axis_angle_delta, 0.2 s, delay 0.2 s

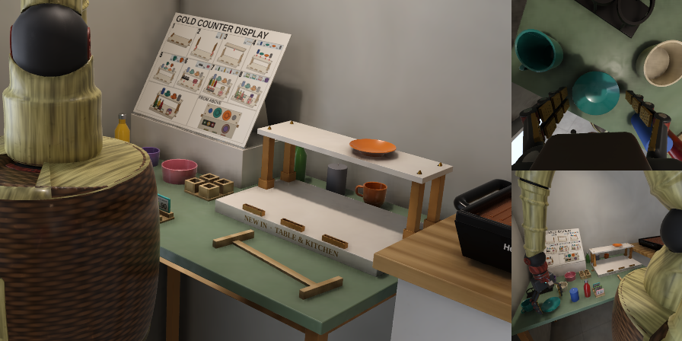R 461 309 -3, -1 -1 -100, 33 -95 0, 116. Base. Camera -961 -854 635, 85 41 -32, 45 -89 5

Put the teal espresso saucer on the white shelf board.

position: 0.0 0.0 -0.9; rotation: 0.62 -0.76 0.18 0.4
base: 0.0 0.0 0.0
